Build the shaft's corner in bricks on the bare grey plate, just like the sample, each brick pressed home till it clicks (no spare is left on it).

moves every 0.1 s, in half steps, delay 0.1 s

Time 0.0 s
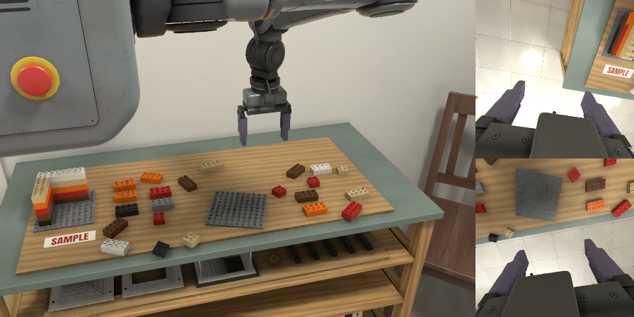C530 R516629492500600500597500524094e561531444 L319628464500600500597500524094e287529406

hold
R500494500 L500494500
R500480500e500482500 L500480500e500482500
R500464500e500464500 L500464500e500464500
R499456502e500456500 L499454502e500456500
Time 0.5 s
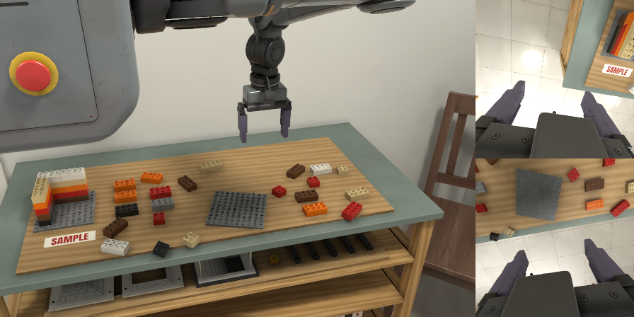C530 R516626492500600500597500524094e561529443 L319624464500600500597500524094e287527406

R500454500e501458498 L500454500e500456500
R501458498e500460500 L501460498e500460500
R500470500e499462502 L500472500e501466503
Re498478503 L500488500e501480503
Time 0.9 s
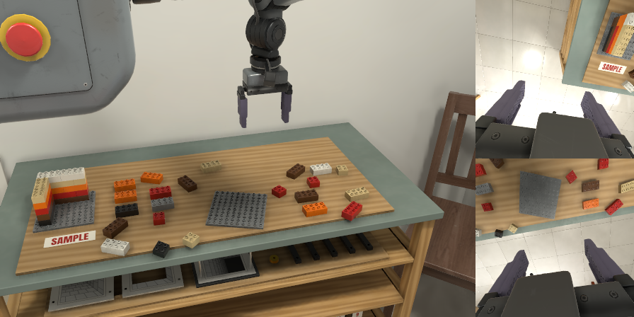C530 R516616492500600500597500524094e562520443 L319615464500600500597500524094e287518406

L500498500
hold
hold
hold
hold
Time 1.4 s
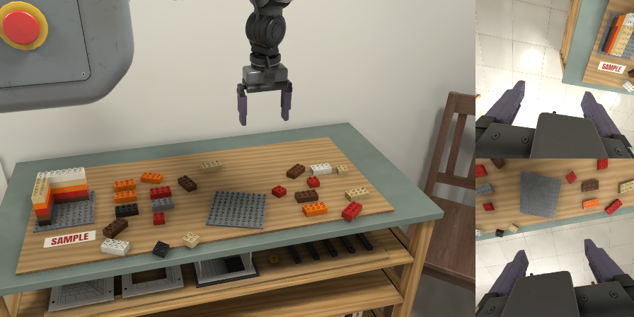C530 R516615492500600500597500524094e561517444 L319614464500600500597500524094e287515406

B502496500
B507490500
R503498502 B512483501
B516477501
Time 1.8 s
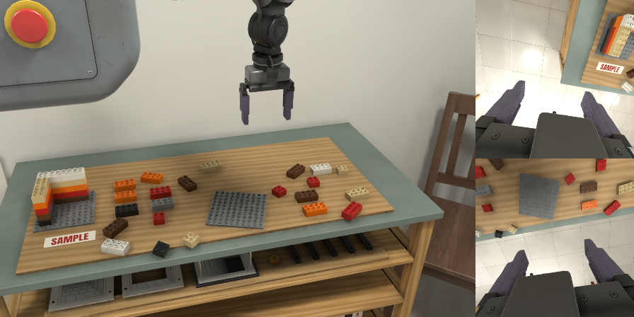C530 R518616495500600500597500524094e563517445 L321614467500600500597500524094e288515407

B519471501
B523465502
B527459502
B531455502
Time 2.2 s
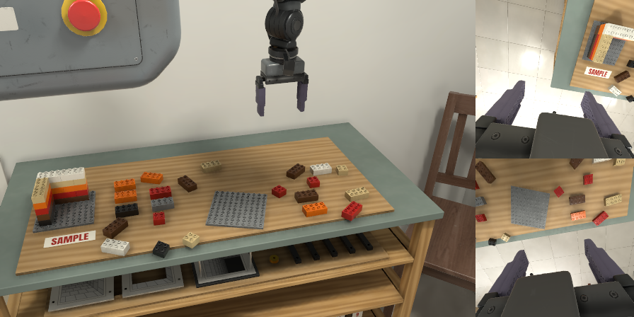C530 R531616510500600500597500524094e577517461 L334614480500600500597500524094e302515422

B533451502
B535448502
B537446503
B538444503
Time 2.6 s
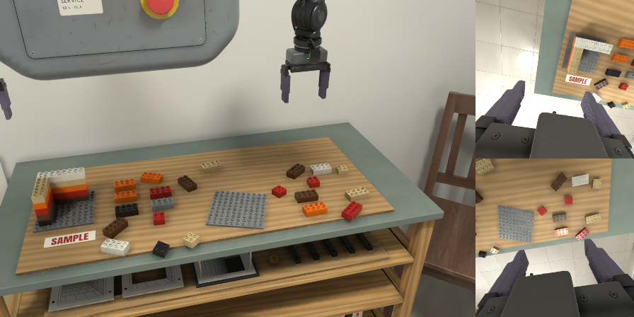C530 R546615528500600500597500525094e590517477 L350614498500600500597500525094e316515437

B538443502
B538444502
B538445503
B537446503
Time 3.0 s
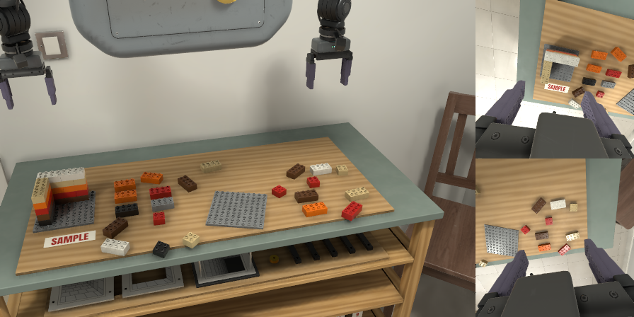C530 R566615552500600500597500526094e610517501 L369614520500600500597500526094e336515458

B535448502
B532452502
B529456502
B527460502
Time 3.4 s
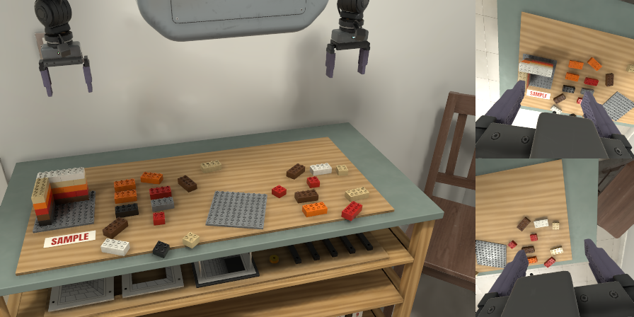C530 R584615576500600500596500526094e631517528 L388614542500600500596500527094e358515483

B523465501
B519471501
B515478501
B511485501
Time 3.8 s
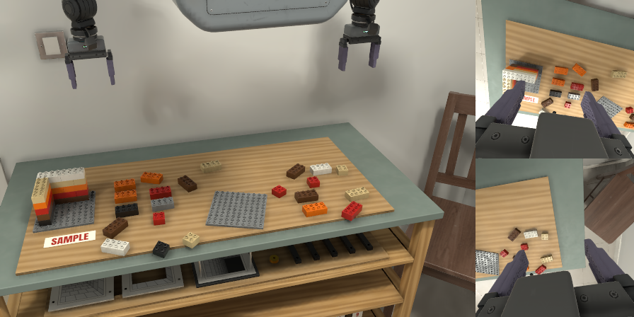C530 R594615587500600500596500527094e640517539 L398614553500600500596500527094e367515492

B507491501
hold
hold
hold
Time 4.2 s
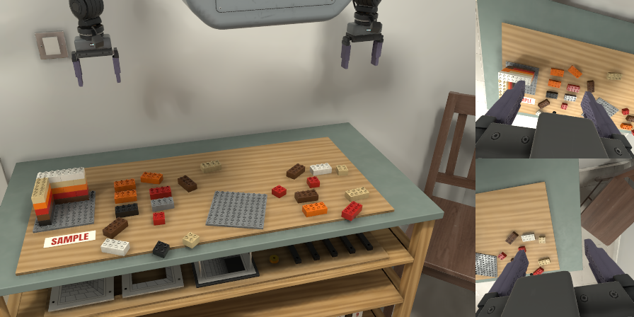C530 R596615591500600500596500527094e643517543 L400614556500600500596500527094e370515497

hold
hold
R494512494 L498510492500496500500
R485528483500498500500 L495526478500492500500
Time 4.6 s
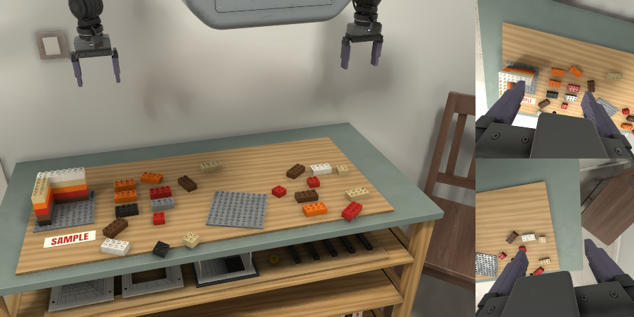C530 R596616590500600500596500527094e643517543 L400615555500600500596500528094e370515496

R463556458500496500500 L489552450500480500500
R443580433500494500500 L484576421500466500500
R426594411500492500500 L477590391500456500500
R416598402500490500500 L474594377500448500500
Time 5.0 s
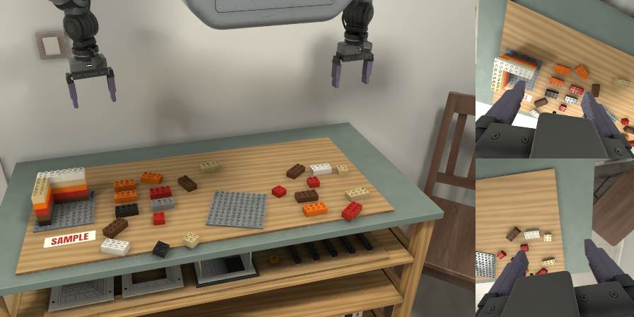C530 R586630579501600500595500530094e641521546 L397628542500600500589500546094e368520489

R412598397500490500500e452564545 L472596373500446500500
R412598397502490501500e441574545 L473594374500448500500
R412598397502490501500e429588538 L476588388502454501500
R413598395499490502500e418598529 L479578406502462501500
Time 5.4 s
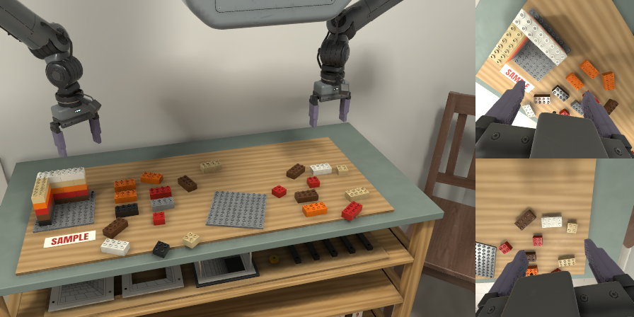C530 R567652556501600500593499538094e630535556 L391649514500600499564501577094e366525471

R412594397499490502500e409602516 L485552441501474498500
R412586397500490500500e406602502 L494526472501488498500
R412560397500490500500e407592490 L498508492500496500500
R414532400502492501500e414578483 L499502497
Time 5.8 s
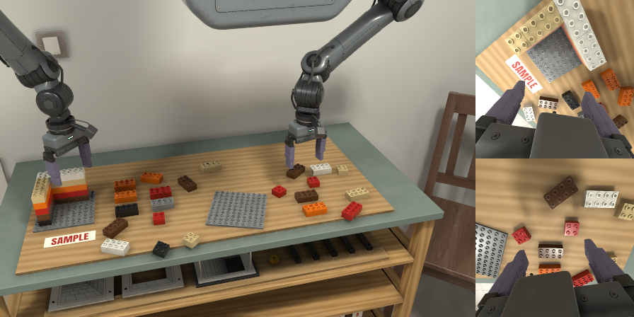C530 R547672533501600500589500545094e610558560 L389659503500600500550500587094e367527466

R424512411502492501500e424564478
R435502423500492500500e435552475
R457500452e457532482
R479500477499498502500
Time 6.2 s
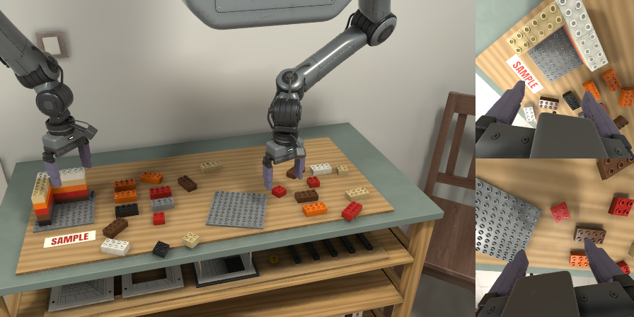C530 R531675514500600500587500550094e592573555 L389659503500600500550500587094e367527466

R495500492
hold
hold
hold
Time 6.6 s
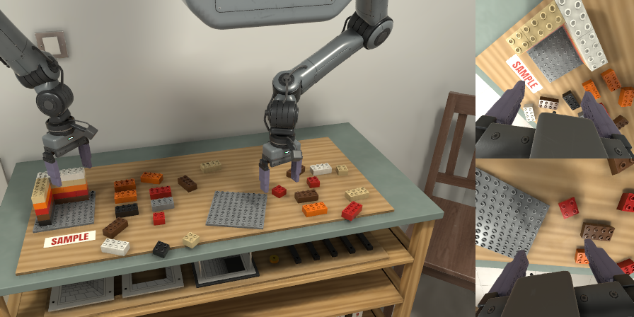C530 R529675512500600500586500550094e590575554 L389659503500600500550500587094e367527466

R504500512500508500460 L511504502500494500460
R508498521500516500460 L522510502500486500460
R511498524501518498460 L528514504500484500460
R509500523500518500500 L524516503500484500460
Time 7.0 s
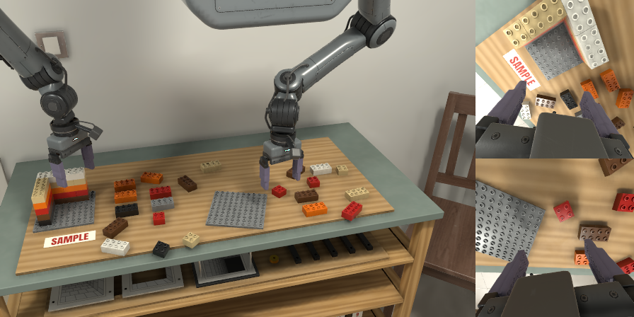C530 R530675515500600500590500543090e592574554 L392661503500600500544500590083e367528467

R508500521500518500464 L524518503500484500469
R511500524500518500500 L524518503500486500500
R509500523500518500500 L524516503502486501500
R509500523500518500500 L523518501500484500500
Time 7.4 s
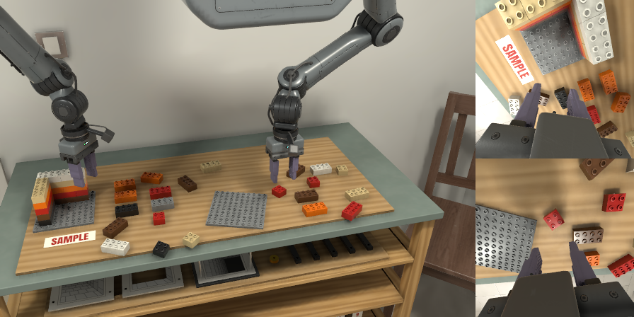C530 R533675521500600500596500529047e597573554 L398665504500600500532500595045e368533472

R510500521500518500500e511492505 L527518503500486500500e508528495
R509500523500518500500 L526518504500486500500e511540471
R508500521500518500500 L525518502500484500500e516546460
R510500525500520500500 L524518503500484500500e521548456
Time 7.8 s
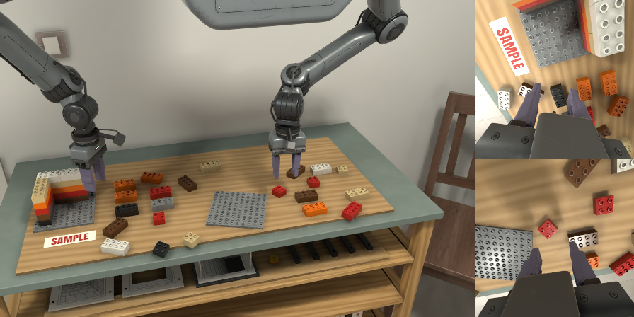C530 R535675526500600500599500515047e600571554 L404669504500600500520500598045e371541468

R511500531500524500500 L526520504500484500500e526554455
R514500535500526500500 L527524503502482501500e528552456
R513500532500526500500 L528524504502482501500e530550460
R512500534500528500500 L527522505500482500500e533550467
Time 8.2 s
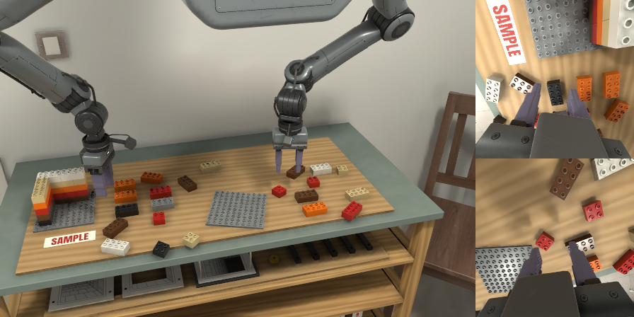C530 R537675532500600500600500498047e603570554 L409674505500600500509500600045e375550460

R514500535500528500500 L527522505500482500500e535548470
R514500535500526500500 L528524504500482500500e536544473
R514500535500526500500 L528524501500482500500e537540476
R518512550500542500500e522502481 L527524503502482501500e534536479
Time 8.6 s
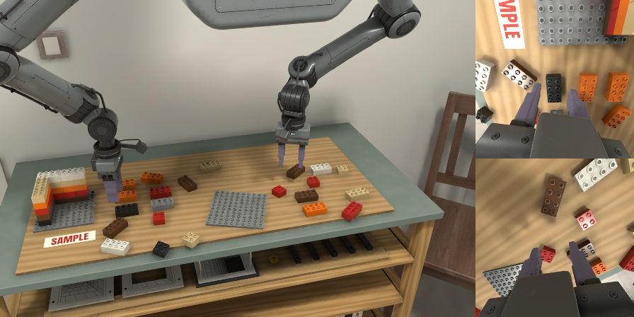C530 R541675541500600500597500474047e607567553 L416679506500600500493500600045e385563452

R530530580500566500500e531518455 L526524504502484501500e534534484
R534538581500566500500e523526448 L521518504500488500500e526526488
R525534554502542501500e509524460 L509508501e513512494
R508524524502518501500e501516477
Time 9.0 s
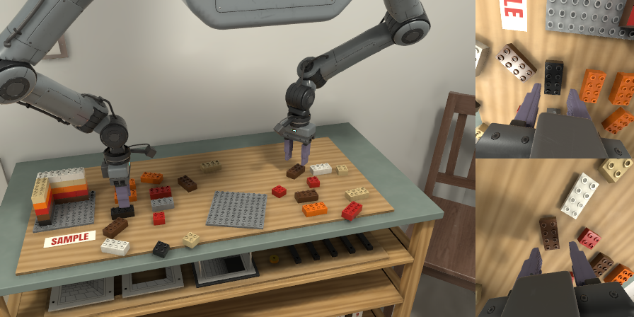C530 R546681555500600499579500438047e611571546 L420683506500600500484500599045e390568450

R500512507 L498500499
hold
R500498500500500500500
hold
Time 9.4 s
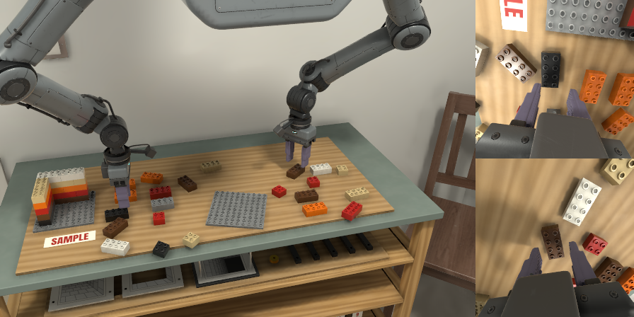C530 R547683557500600500576500435047e611573543 L420683506500600500484500599045e391569450

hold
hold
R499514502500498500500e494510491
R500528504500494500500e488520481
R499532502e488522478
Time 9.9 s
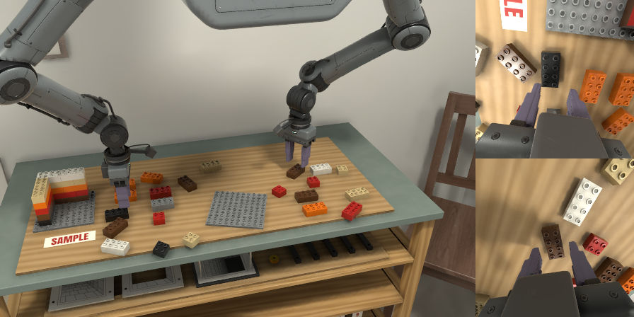C530 R547684557500600500576500435047e611574542 L420683506500600500484500599045e391569450

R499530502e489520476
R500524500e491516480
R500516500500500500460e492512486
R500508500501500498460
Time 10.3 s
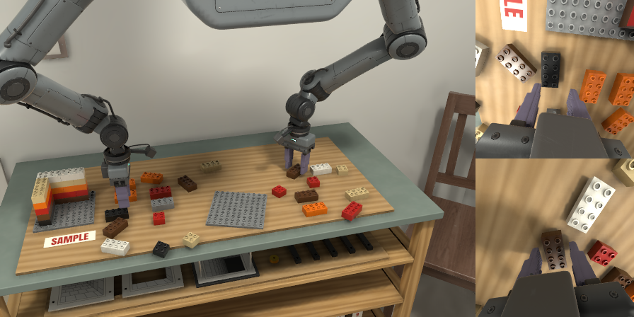C530 R547691557500600499578500437047e608579537 L420683506500600500484500599045e391569450

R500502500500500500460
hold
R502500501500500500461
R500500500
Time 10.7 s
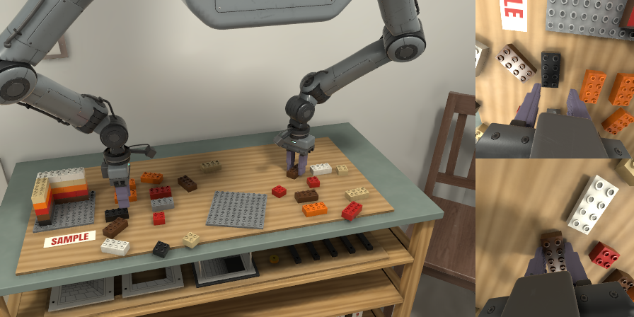C530 R547692557500600499578500437031e607579537 L420683506500600500484500599045e391569450

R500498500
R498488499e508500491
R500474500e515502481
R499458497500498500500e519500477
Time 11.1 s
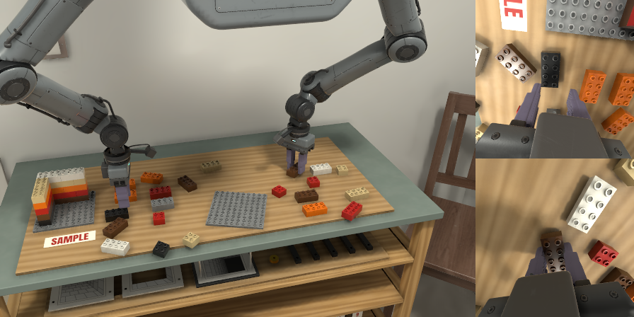C530 R546689557500600500578500437031e609579535 L420683506500600500484500599045e391569450

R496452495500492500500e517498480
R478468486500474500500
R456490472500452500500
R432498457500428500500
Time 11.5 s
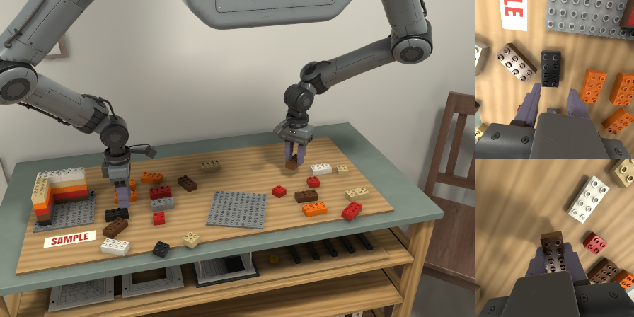C530 R542682554500600500589500454031e609579533 L420683506500600500484500599045e391569450

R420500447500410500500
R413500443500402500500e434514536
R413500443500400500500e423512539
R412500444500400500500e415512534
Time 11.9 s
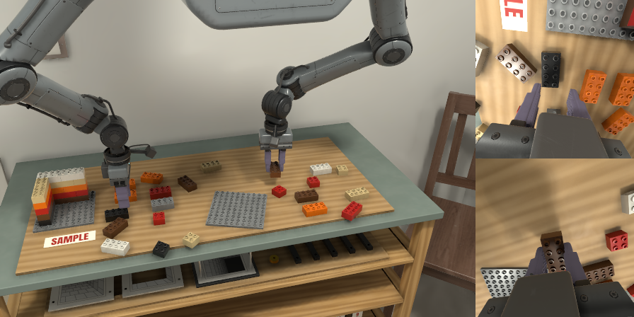C530 R523682542500600500597500526031e595583540 L420683506500600500484500599045e391569450

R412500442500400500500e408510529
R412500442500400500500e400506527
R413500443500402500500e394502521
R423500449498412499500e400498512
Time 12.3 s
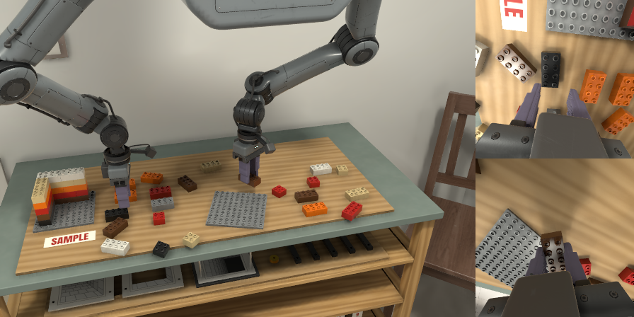C530 R506682530500600500559500581031e579584545 L420683506500600500484500599045e391569450

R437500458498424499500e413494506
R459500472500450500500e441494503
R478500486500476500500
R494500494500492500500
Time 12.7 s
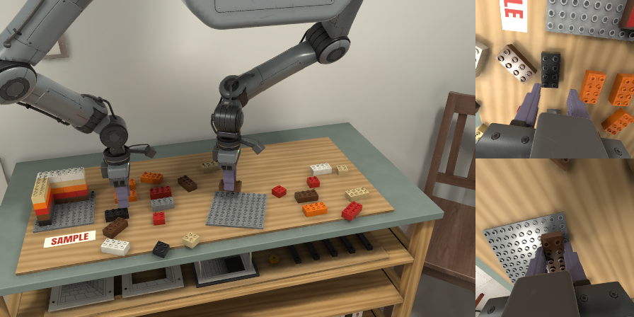C530 R494682522500600500514500599031e561583547 L420683506500600500484500599045e391569450

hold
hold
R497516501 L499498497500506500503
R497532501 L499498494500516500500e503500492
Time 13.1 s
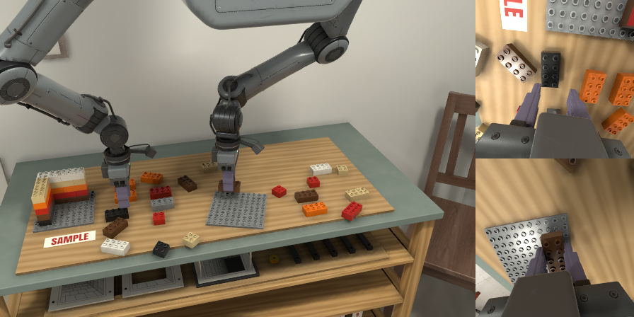C530 R493683522500600500512500599031e560583547 L420683506500600500485500599045e391569450

R498532499 L498500489500540500500e508502479
R500526500 L498500480500564500500e499494483
R498514499 L496500476500582500500e481478500
L493500474500596500500
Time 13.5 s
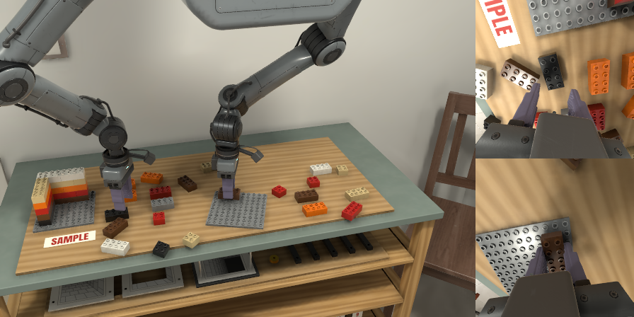C530 R493689522500600500513500599031e557584545 L420683503500600500522500598048e391568447

R501500498 L494500472500600500500
R507500497 L496500469500600500500
R504500500 L496500469500600500500
R498500506 L495500471500600500500
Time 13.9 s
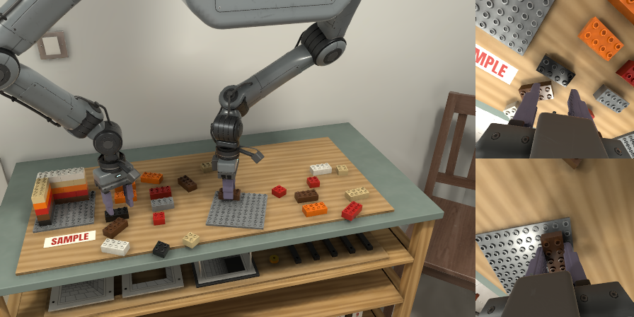C530 R493689522500600500513500599031e558584545 L418683496500600500588500547048e384561449

R495502504 L495500471500600500500
R495504497 L497500472500600500500
R505514496 L496500473500590500500
R513524499 L495500478500574500500
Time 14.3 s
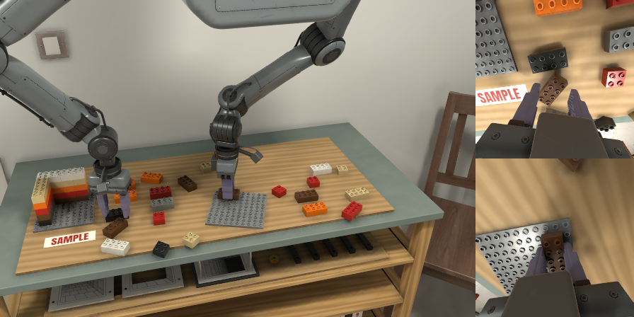C530 R493690522500600500513500599031e557584545 L417683490500600500598500482048e381557451

R514524500 L496500483500548500500
R514520500 L501500491500524500500
L502500497500510500500
L503500499
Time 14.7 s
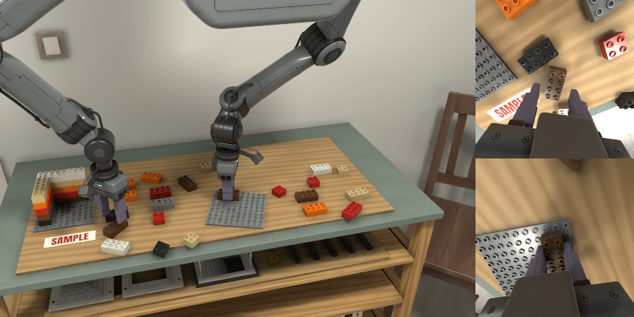C530 R493690522499600500513500599031e557584545 L416683487500600501588500452048e380555451

hold
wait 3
L502500497
hold
hold
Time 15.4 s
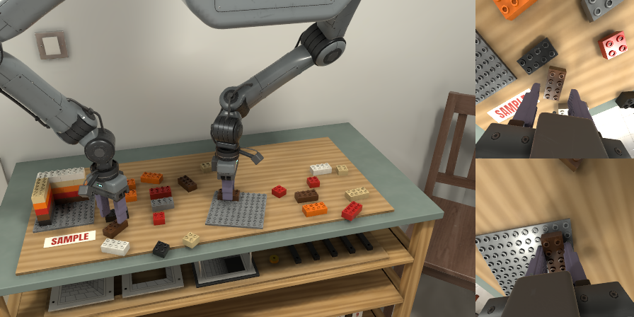C530 R493690522499600500513500599031e558584545 L417683487500600501588500452048e380555451

hold
R516524501
R517526499
hold
R517524499499500497500 L504500498
hold
